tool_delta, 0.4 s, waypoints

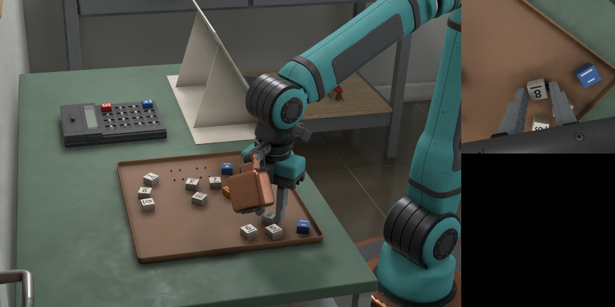R 89 762 1226, 0 100 0, 86 0 -50, 31. Base. Camera 791, 1 46 89, 100 -2 0

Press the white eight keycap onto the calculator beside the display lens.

R501499500500500500469 B500500500
